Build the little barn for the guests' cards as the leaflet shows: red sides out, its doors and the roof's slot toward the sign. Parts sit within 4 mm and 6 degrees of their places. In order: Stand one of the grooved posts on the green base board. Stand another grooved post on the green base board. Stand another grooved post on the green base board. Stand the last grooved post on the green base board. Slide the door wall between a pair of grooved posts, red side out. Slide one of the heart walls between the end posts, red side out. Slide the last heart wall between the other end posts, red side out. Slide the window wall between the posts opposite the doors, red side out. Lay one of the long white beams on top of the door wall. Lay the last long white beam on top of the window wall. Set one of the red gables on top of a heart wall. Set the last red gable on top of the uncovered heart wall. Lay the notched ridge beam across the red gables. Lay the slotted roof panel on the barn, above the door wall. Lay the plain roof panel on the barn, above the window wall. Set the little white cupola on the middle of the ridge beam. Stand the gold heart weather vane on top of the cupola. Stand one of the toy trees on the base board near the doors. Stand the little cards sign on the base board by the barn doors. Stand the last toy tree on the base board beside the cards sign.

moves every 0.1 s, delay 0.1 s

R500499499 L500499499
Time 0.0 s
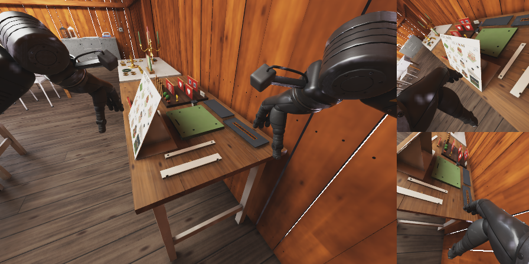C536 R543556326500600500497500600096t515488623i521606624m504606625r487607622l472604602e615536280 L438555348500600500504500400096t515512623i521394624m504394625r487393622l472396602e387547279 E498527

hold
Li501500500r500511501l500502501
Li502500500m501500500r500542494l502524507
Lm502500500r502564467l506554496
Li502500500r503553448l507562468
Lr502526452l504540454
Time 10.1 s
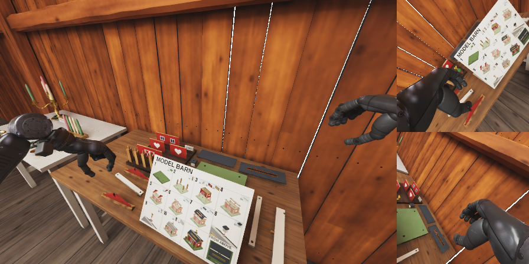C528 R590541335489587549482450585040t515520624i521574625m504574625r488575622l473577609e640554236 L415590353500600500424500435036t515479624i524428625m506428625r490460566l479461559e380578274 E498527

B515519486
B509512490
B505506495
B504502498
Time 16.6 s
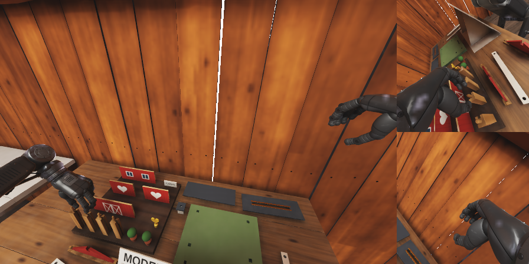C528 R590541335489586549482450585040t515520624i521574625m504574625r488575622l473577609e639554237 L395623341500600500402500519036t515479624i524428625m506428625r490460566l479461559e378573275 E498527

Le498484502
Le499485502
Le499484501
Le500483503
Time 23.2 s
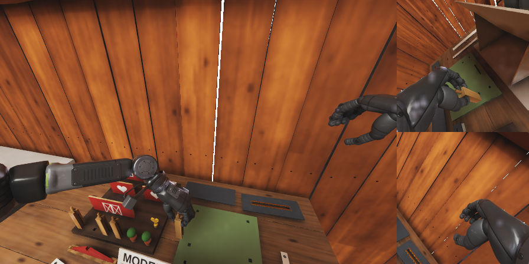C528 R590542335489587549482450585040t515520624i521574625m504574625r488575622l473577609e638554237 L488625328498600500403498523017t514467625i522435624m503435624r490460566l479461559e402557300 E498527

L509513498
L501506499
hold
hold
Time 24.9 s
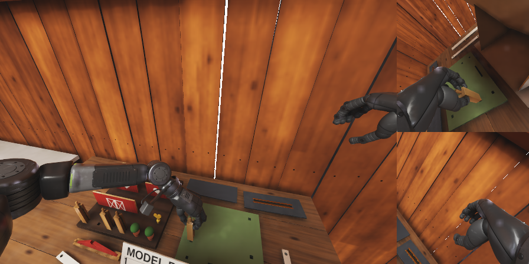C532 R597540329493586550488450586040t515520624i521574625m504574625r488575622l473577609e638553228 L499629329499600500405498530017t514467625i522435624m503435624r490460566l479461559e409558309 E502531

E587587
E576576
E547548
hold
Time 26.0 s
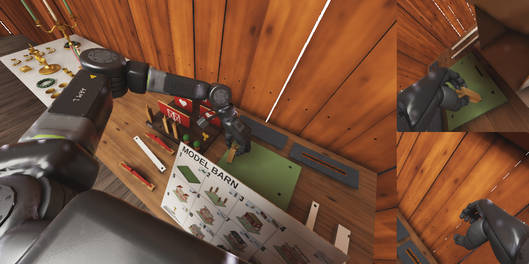C552 R626534293510586549518450585040t515520624i521574625m504574625r488575622l473577609e629546184 L533622327499600501421498561017t514467625i522435624m503435624r490460566l479461559e443552340 E522551

L498503500500498499500
L498504500500497499500
L498504501501497499500
L499504501
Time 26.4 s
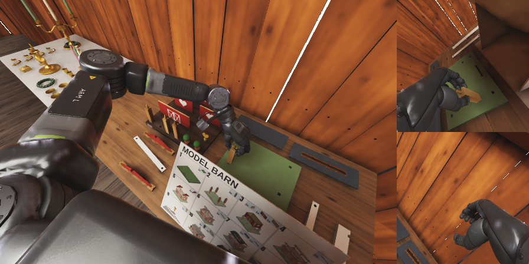C552 R626534293510586549518450585040t515520624i521574625m504574625r488575622l473577609e629546184 L533623327500600501419499559017t514467625i522435624m503435624r490460566l479461559e442552340 E522551

L499504500
L500503500
L499503500
L499504500
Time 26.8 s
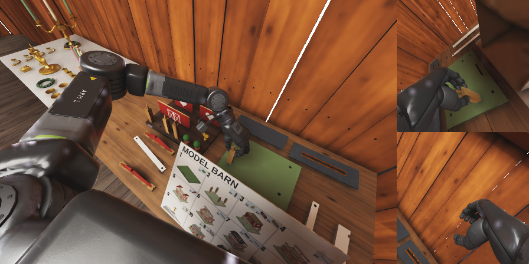C552 R626534293510586549518450585040t515520624i521574625m504574625r488575622l473577609e629546184 L533625327500600502419499558017t514467625i522435624m503435624r490460566l479461559e442553340 E522551

L499505500
L499505500
L499505500
L499505500
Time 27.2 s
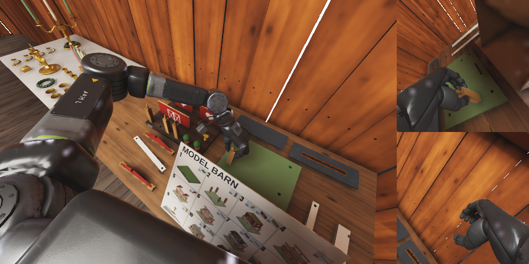C552 R626534293510586549518450585040t515520624i521574625m504574625r488575622l473577609e629546184 L533627327500600502419499558017t514467625i522435624m503435624r490460566l479461559e442555340 E522551

L499505500
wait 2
Lt500485496m500506498
Lt500493498i500503499m500503499
Lt500501500i500499500m500499500
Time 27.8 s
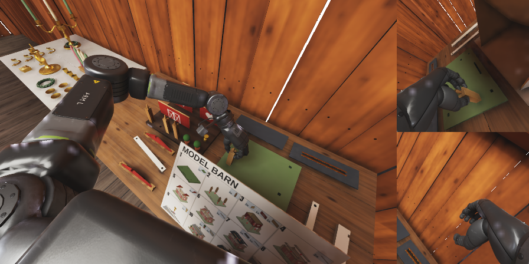C552 R626534293510586549518450584040t515520624i521574625m504574625r488575622l473577609e629546184 L533629328500600502419499558018t513468625i522435624m503434624r490460566l479461559e442555340 E522551

L499499500
L499495500t500501500i500498500m500498500e501494501
L499490500t500502500i500498500m500498500
L499482500t500504500i500496500m500496500
L499474500t501511499i501492501m501492501
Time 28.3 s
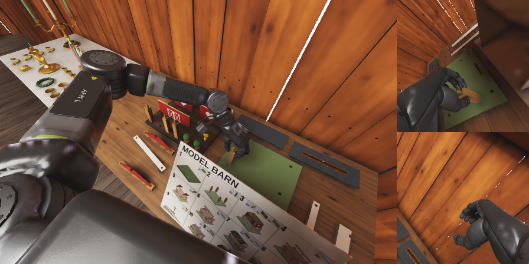C553 R626532293510586549518450584040t515520624i521574625m504574625r488575622l473577609e630546185 L533624327500600502419499558024t513470625i522432624m503431624r490460566l479461559e442552340 E522551

L497470501500499500500t501509499m502493501
L495470502500498500500t501506499i501496501m502496501e494484499
Re499497498 L488474507499493500500i501500501m502501501e484482497
L478480513499486500500i501502500m501503501
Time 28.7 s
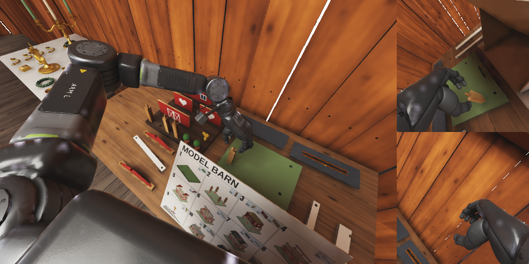C553 R626532293510586549518450585040t515520624i521574625m504574625r488575622l473577609e630546185 L532614328500600502417499556038t514479624i523425625m505425625r490460566l479461559e440547339 E522551

L466487522500479500500
L456496526500474500500
L452499529499470500500i500501500e449490481
L451499529499469500500e451490478
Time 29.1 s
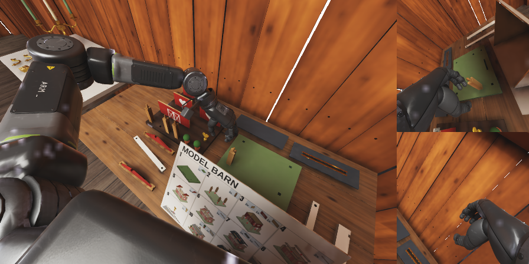C553 R626533293510587549518450585040t515520624i521574625m504574625r488575622l473577609e630546184 L516611338500600501403500524036t514479624i524427625m506428626r490460566l479461559e420542334 E522551

L452499529500470500500e454494476
L451499530500470500500e457497474
L451500530500469500500e460499473
L451500530499469500500e466502474
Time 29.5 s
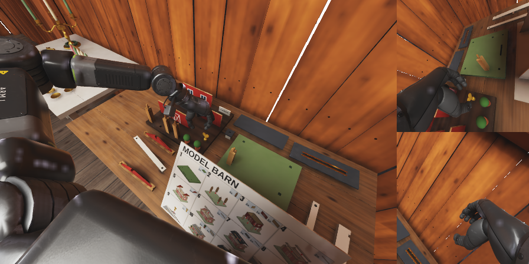C553 R626533293510587549518450585040t515520624i521574625m504574625r488575622l473577609e630546184 L499611349500600500401500487036t514479624i524428625m506428626r490460566l479461559e406540326 E522551

L452499530500470500500e469503474
L451500530500470500500
L451500530500469500500
L454501529499470501500
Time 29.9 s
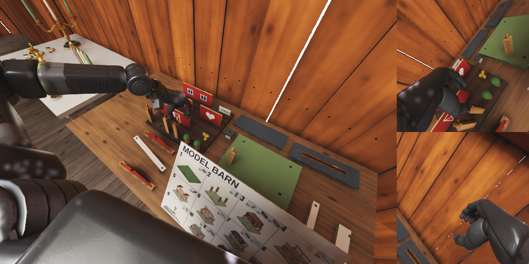C553 R626533293510586549518450584040t515520624i521574625m504574625r488575622l473577609e630546184 L478611362501600500418501443036t514479624i524428625m506428626r490460566l479461559e391542313 E522551

L459504527500473501500
L467508522500479500500
L479509514500486500500
L489508507500493500500
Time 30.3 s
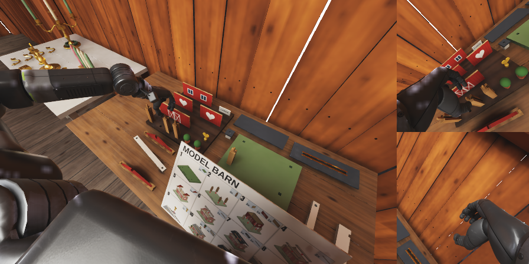C553 R626533293510586549518450584040t515520624i521574625m504574625r488575622l473577609e630546184 L465613370501600500438500422036t514479624i524428625m506428626r490460566l479461559e387545309 E522551

L496505502
L499502501
hold
hold
hold
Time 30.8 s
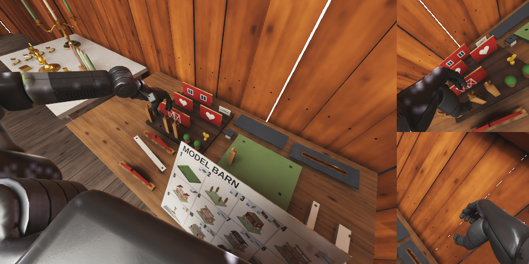C553 R626533293510586549518450584040t515520624i521574625m504574625r488575622l473577609e630546184 L463615371501600500441500420036t514479624i524428625m506428626r490460566l479461559e386546308 E522551

hold
hold
L502500500
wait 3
L500503501
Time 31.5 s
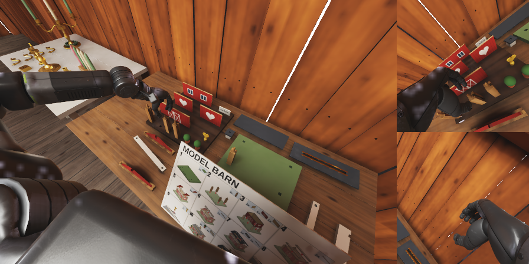C553 R626533293510586549518450584040t515520624i521574625m504574625r488575622l473577609e630546184 L463615371501600500440500420036t514479624i524428625m506428626r490460566l479461559e387546308 E522551

L500507502500500501500
L500513502
L500519501
L500523500
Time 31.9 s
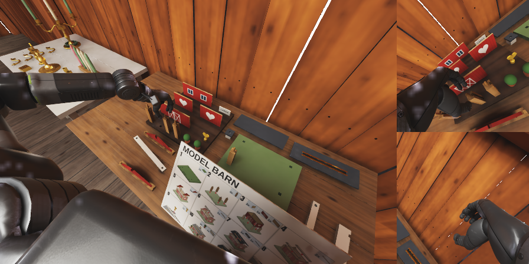C553 R626533293510586549518450584040t515520624i521574625m504574625r488575622l473577609e630546184 L463618372500600500440500420036t514479624i524428625m506428626r490460566l479461559e387546310 E522551

L500523500
L500519501
L500514501
L500507500
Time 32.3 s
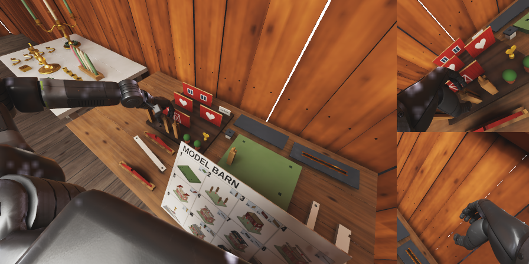C553 R626533293510586549518450584040t515520624i521574625m504574625r488575622l473577609e630546184 L463627372500600500440499420036t514479624i524428625m506428626r490460566l479461559e389548312 E522551

hold
hold
hold
Lt501491501i498504501m498504501
Lt501489500i498508498m498508497
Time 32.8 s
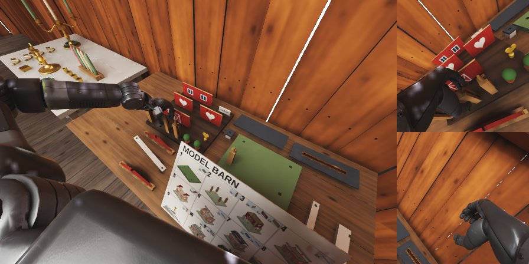C553 R626533293510586549518450584040t515520624i521574625m504574625r488575622l473577609e630546184 L463628372500600500440500420036t514479624i524428625m506428626r490460566l479461559e389548312 E522551

Lt501488499i499508498m498508497
Lt502486498i500508498m500508497
Lt502486497i500507498m500507497
Lt501484496m500508496
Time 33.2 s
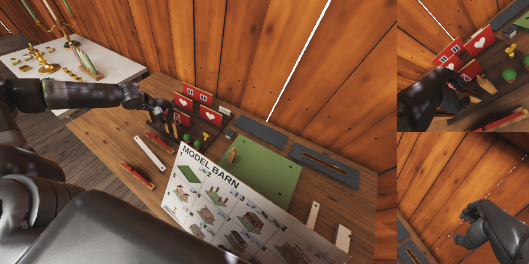C553 R626533293510586549518450584040t515520624i521574625m504574625r488575622l473577609e630546184 L463628372500600500440500420018t516468625i522435624m504435624r490460566l479461559e389548312 E522551

Lt500484496i499508498
Lt499484496m501507497
Lt498483496
L500500501t497483495
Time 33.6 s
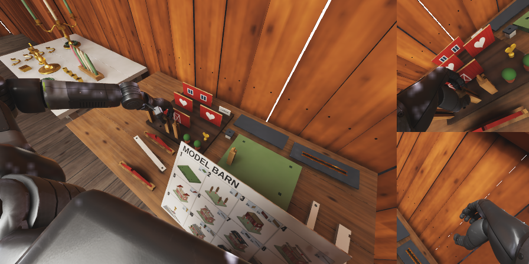C553 R626533293510586549518450584040t515520624i521574625m504574625r488575622l473577609e630546184 L463628372500600500440499420017t515468625i522436624m504436623r490460566l479461559e389548312 E522551

Lm500507497
hold
hold
L500496500
L500491500
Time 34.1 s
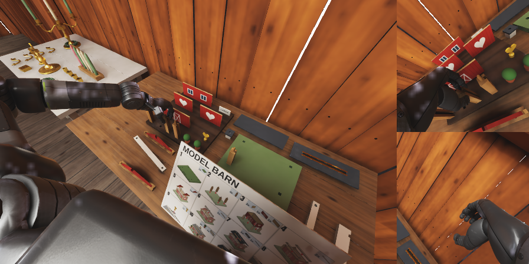C552 R626533293510586549518450584040t515520624i521574625m504574625r488575622l473577609e630546184 L463628372500600500441499420017t514468625i522436624m503435623r490460566l479461559e389548312 E522551

L500482501
L500474501501501500500
L502465500
L505459499500502500500
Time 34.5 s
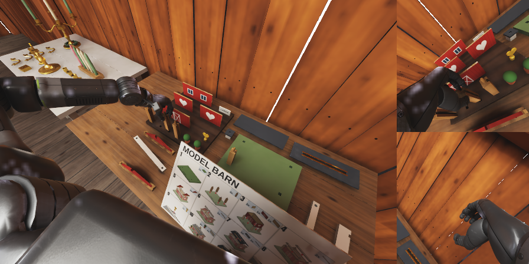C553 R626533293510586549518450585040t515520624i521574625m504574625r488575622l473577609e630546184 L463621372500600500440500420017t513468625i522436624m503435623r490460566l479461559e387547310 E522551

L508451499500504500500
L511447498500506500500
L516447497500508500500
L522453496499511501500e509483509
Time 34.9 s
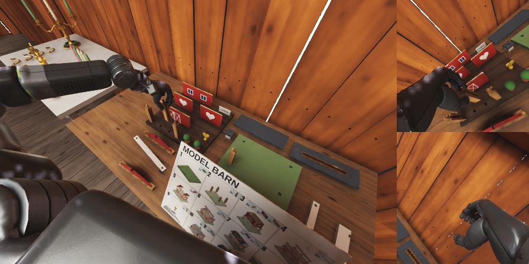C553 R626533293510586549518450584040t515520624i521574625m504574625r488575622l473577609e630546184 L467601371500600501435500424017t513468625i522436624m503435623r490460566l479461559e387543309 E522551

L533469495499516501500e517481517
L543484493499521500500
L551502491499525500500
L555511491500527500500
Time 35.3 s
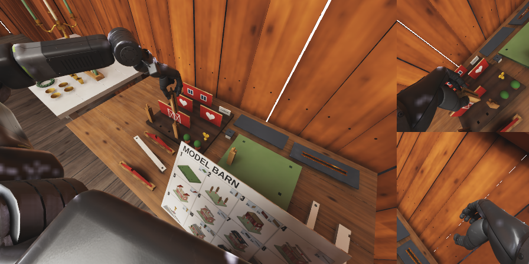C552 R626533293511586549518450584040t515520624i521574625m504574625r488575622l473577609e630546184 L481590368499600500419499441017t513468625i522436624m503435623r490460566l479461559e396537317 E522551

L557519491500528500500
L556520491500528500500e543503531
L555521491500528500500e548506530
L555521491500527500500e549511527
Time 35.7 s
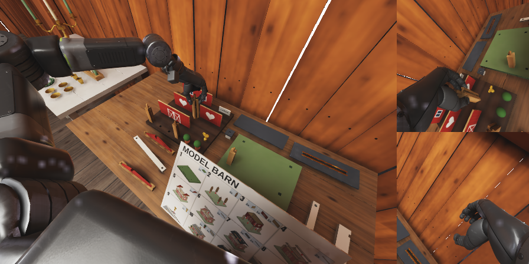C553 R626533293510586549518450584040t515520624i521574625m504574625r488575622l473577609e630546184 L500597365498600500404498471017t513468625i522436624m503435623r490460566l479461559e408538327 E522551

L554522490500527500500e552515524
L555521490500528500500
L554520490500528500500
L554520490500528500500
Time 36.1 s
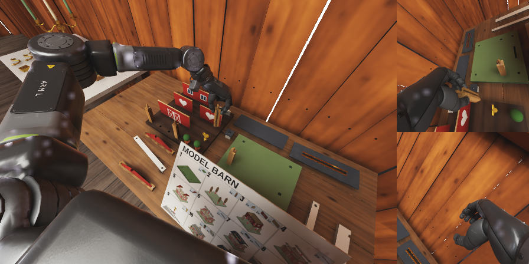C553 R626533293510587549518450585040t515520624i521574625m504574625r488575622l473577609e630546184 L525606361497600500401497514017t513468625i522436624m503435623r490460566l479461559e436546338 E522551

L554521491501527499500e568523507
L553521491501526499500
L545521492501523500500
L534520493500518500500
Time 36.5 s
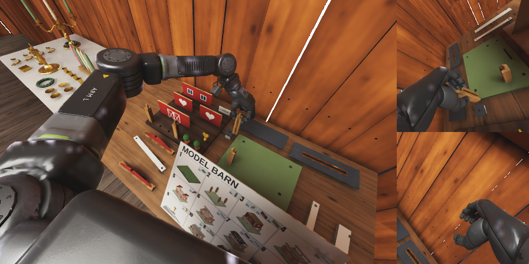C553 R626533293510587549519450585040t515520624i521574625m504574625r488575622l473577609e629546184 L547615357498600501413497549017t513468625i522436624m503435623r490460566l479461559e462555339 E522551

L520516496500512500500
L509511498
L502505500501502499500
hold
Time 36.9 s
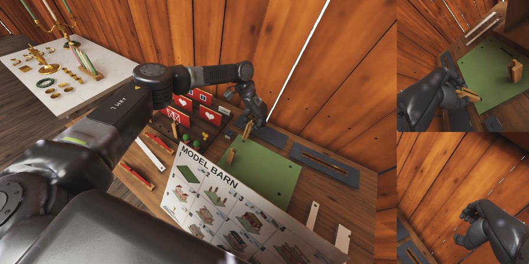C553 R625533293510587549518450585040t515520624i521574625m504574625r488575622l473577609e629546184 L555622355497600501421497561017t513468625i522436624m503435623r490460566l479461559e472560337 E522551

L498499500
hold
hold
L499500500500498500500
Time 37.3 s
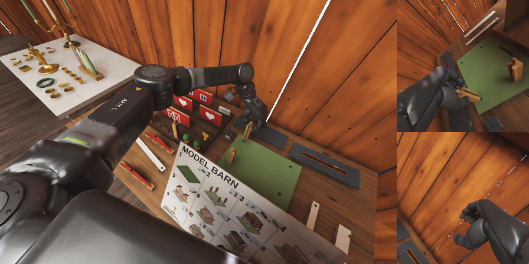C553 R626533293510587549518450585040t515520624i521574625m504574625r488575622l473577609e629546184 L555622355498600502421497561017t513468625i522436624m503435623r490460566l479461559e472560337 E522551

L499502500500497501500
L499503500500495502500
L499503499499495502500
L498502499499496501500
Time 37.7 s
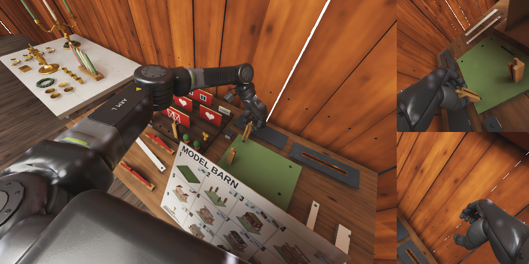C553 R626533293510587549518450585040t515520624i521574625m504574625r488575622l473577609e629546184 L555623356496600501418496558017t513468625i522436624m503435623r490460566l479461559e472560337 E522551

L498503499
L499503500
L499503500
L499503499
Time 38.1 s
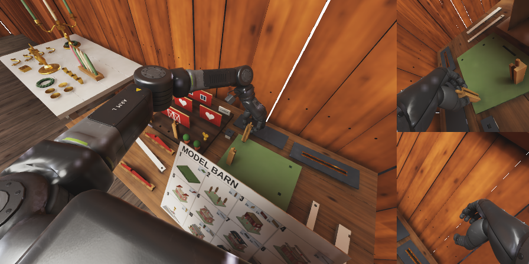C553 R626533293510587549518450585040t515520624i521574625m504574625r488575622l473577609e629546184 L555625356495600500417496555017t513468625i522436624m503435623r490460566l479461559e472561337 E522551

L499504499
L499505499
L499505500e502499499
L499505500
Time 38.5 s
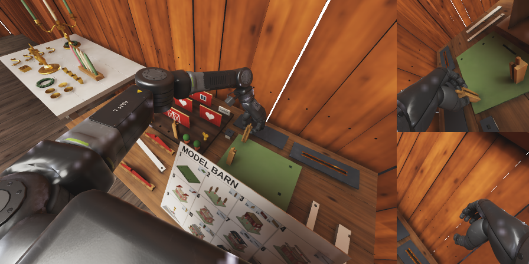C553 R626533293510587549518450585040t515520624i521574625m504574625r488575622l473577609e629546184 L555626355495600500417496556017t513468625i522436624m503435623r490460566l479461559e472562336 E522551

L499504500
L499503499
hold
L498501500
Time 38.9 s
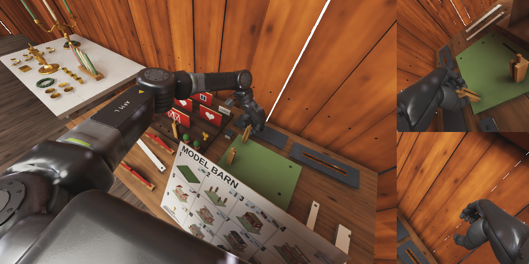C553 R626533293510586549518450584040t515520624i521574625m504574625r488575622l473577609e630546185 L555628355496600500417496556017t513468625i522436624m503435623r490460566l479461559e473562336 E522551

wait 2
Lt500492498i500504499m500504499
Lt500501500i500501500m500501500
Li500499500m500499500
L498500500t500501500i500498500m500498500
L498496500t500501500i500497500m500497500
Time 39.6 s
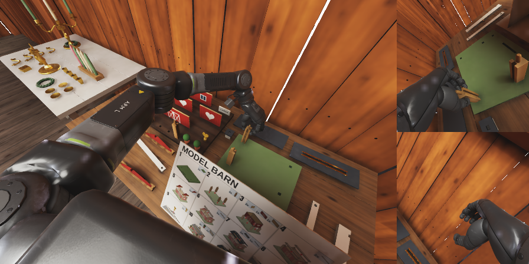C553 R626533293510587549518450585040t515520624i521574625m504574625r488575622l473577609e629546184 L555628355496600500417496556020t513470626i522435625m503434623r490460566l479461559e472562336 E522551

L499489500t500502500i500497500m500497500
L499480499t501510499i500491501m501491501
L499474499i501492501
L498469499500499500500t502507499i501495500m502495501
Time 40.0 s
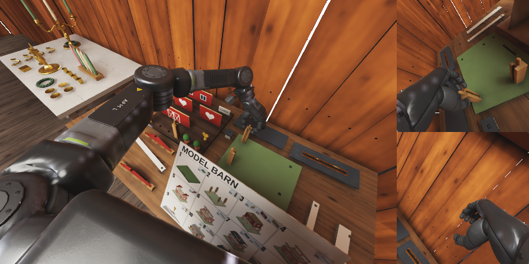C553 R626533293510587549518450585040t515520624i521574625m504574625r488575622l473577609e629546184 L554624355495600500417496555031t513475625i522429625m504428624r490460566l479461559e472560337 E522551

L496469500500497500500i501500500m502500501
L489473503500493500500t501500500i501502500m502502501
L481480505500487500500m501503501e471483506
L471488508500479499500e455482506
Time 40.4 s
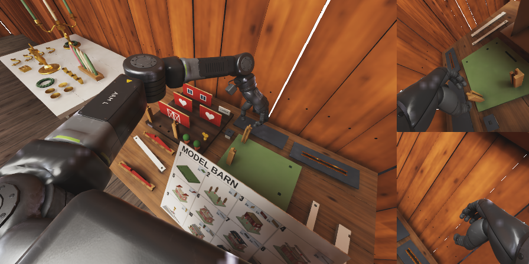C553 R626533293510587549518450585040t515520624i521574625m504574625r488575622l473577609e629546184 L551612357495600500412496547037t515479625i524427625m506427625r490460566l479461559e464553339 E522551

L463494509500473499500m500501500e446482504
L458498511500469499500e445483501
L458498511500469499500e449481497
L458499511500469500500e455478494
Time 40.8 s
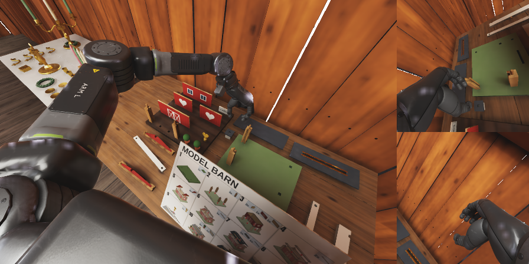C553 R626533293510587549518450585040t515520624i521574625m504574625r488575622l473577609e630546184 L536611361497600499400497509036t515479625i524428625m506428625r490460566l479461559e443545339 E522551

Re500500499 L459499510500469500500e460476491
L458499511500468500500e463475489
L458500511500468499500e467477488
L459498511500469499500e471482488
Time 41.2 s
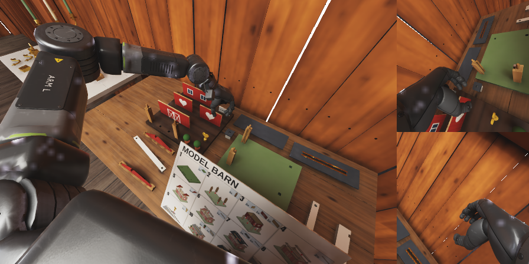C553 R626533293510587549518450585040t515520624i521574625m504574625r488575622l473577609e630546184 L520611365498600499406497467036t515479625i524428625m506428625r490460566l479461559e428536336 E522551

L459499511500469500500e469494488
L458500511500469500500
L458500512500468500500
L458499512500468500500
